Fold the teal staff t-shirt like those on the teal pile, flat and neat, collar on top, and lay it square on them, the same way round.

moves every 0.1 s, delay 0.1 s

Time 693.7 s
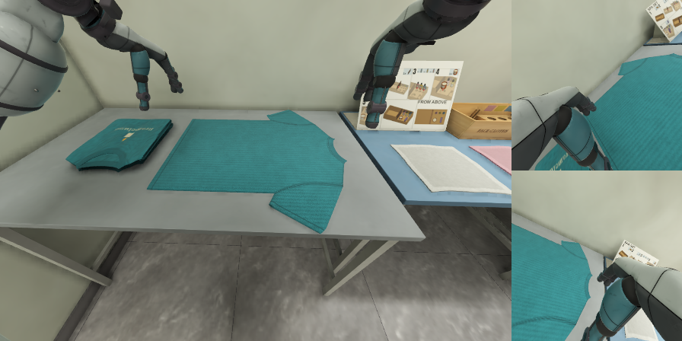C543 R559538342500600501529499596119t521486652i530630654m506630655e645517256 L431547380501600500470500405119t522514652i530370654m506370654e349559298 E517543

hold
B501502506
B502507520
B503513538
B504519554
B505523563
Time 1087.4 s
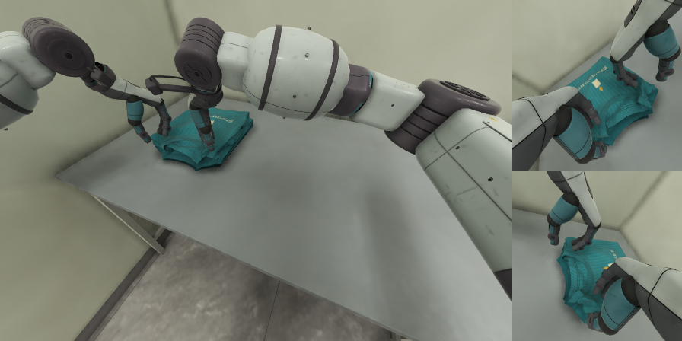C546 R462579357505599488462513592041t521527653i530588654m506589654e582543324 L420579366493599488455486412037t521471653i530413655m506413654e338541265 E502546

hold
hold
R500501500 L500502500
R499503500 L500504500
R499505499 L500506499
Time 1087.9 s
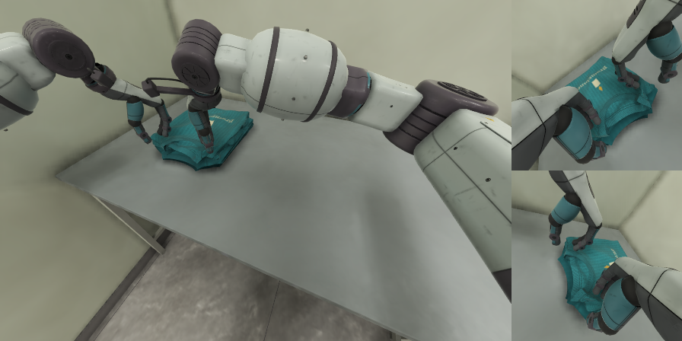C546 R462580356505599488462513592041t521527653i530588654m506589654e582543324 L420579366493599487455486412037t521471653i530413655m506413654e337541264 E502546

R499505499 L500506499500501500500
R499505499499500499500 L500506500
R499505499 L500505500
R499506498 L500506500
R499506498 L499506499
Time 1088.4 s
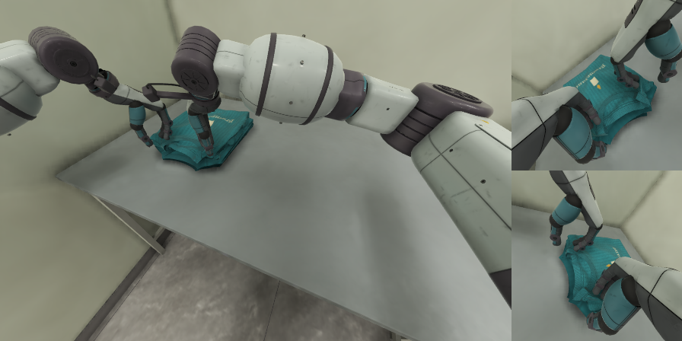C546 R461582356506599487463515592041t521527653i530588654m506589654e582545324 L420582366493599487454486412037t521471653i530413655m506413654e337542264 E502546

R499505498 L499506499
R499505498 L499506499
R500505498 L499506499
R500506498 L499506500
R500505498 L498505500
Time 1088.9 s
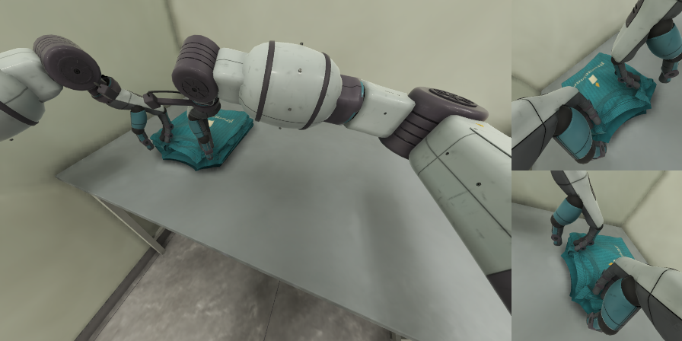C546 R461585355506599487463514592041t521527653i530588654m506589654e582546324 L420585366493599487454486412037t521471653i530413655m506413654e337543263 E502546

R500505498 L497505500
R501505498 L497505500e499497498
R501506498 L497505500
R501505498 L496504500
R501505498m500499500 L496505500
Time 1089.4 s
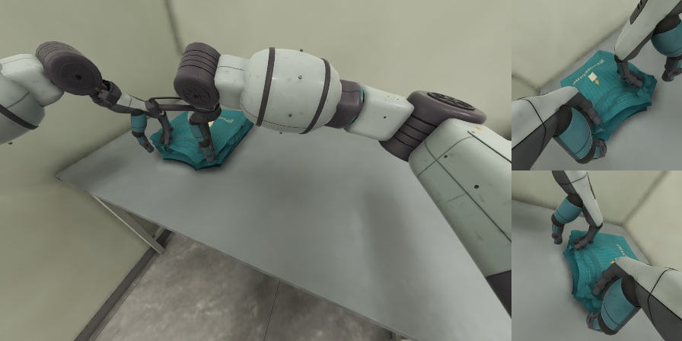C546 R461587354506599487462514592041t521527653i530588654m506589654e582548324 L418588366493599488454486412037t521471653i530413655m506413654e336542262 E502546

R501505497 L496505501
R501505497 L496504501
R501504498 L497503500
hold
hold
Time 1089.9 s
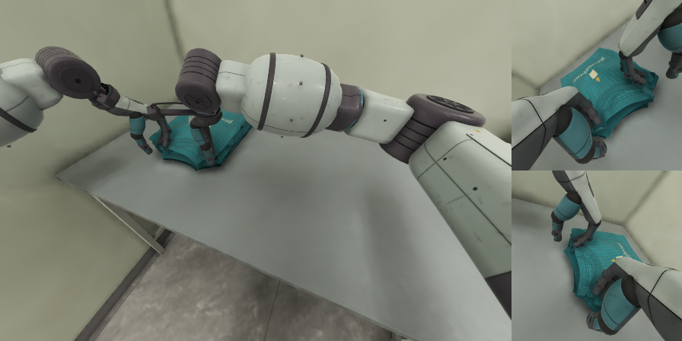C546 R461589353506599487462514592040t521527653i530588654m506588654e583549323 L417589366493599488454486412037t521471653i530413655m506413654e336542261 E502546

R500500501 Li500501499
hold
R500501500m500500501
hold
Rm500501501
hold
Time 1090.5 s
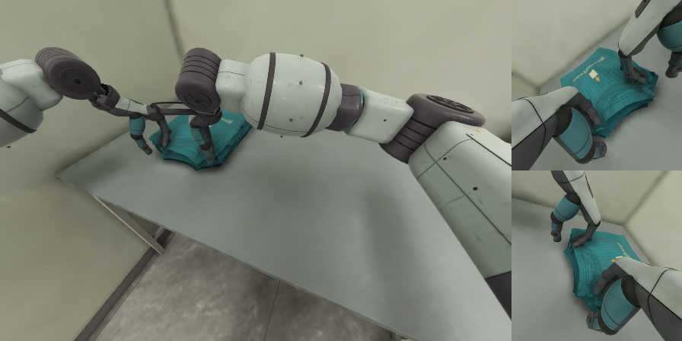C546 R461588353506599487462514592040t521527653i530588654m506588655e583549323 L417589366493599488454486412037t521471653i530414654m506413654e336542261 E502546

hold
L500501500
L500503500
L500504500
Rm500501500
L500503501i500499501m500501500
hold
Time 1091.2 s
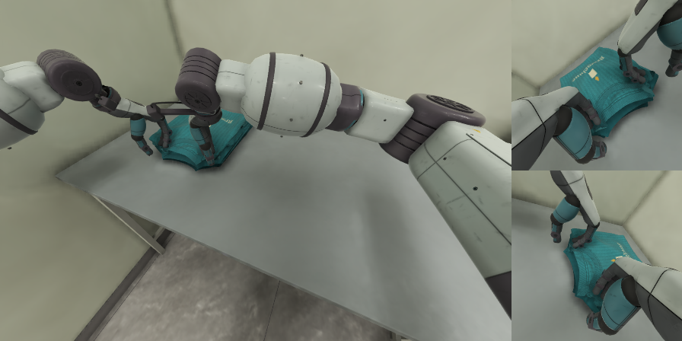C546 R461588353506599487462514592040t521527653i530588654m506588654e583549323 L417590366493599488454486412037t521471653i530414654m506413654e336543261 E502546

L500503500m499500500
R500500501500500500500 L500501500m499500500
hold
R500501500m500501501 Li500498500
hold
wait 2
